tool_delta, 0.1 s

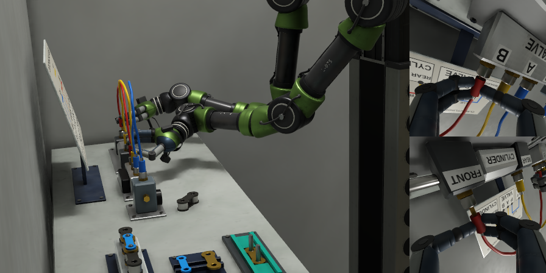R -301 539 2083, -66 9 -74, 70 -29 -65, 7, tips 0 -11 126, 12 13 130, -12 13 130. L -240 549 1808, -89 8 -45, 45 30 -84, 7, tips 0 11 126, 12 -13 130, -12 -13 131. Base. Camera 648, -2 28 96, 100 6 0

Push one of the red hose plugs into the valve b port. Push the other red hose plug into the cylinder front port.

R497502499499500500493t500515489i500485491m500485492 L501500500500501500493t500485490i500514492m500515492 B500500500
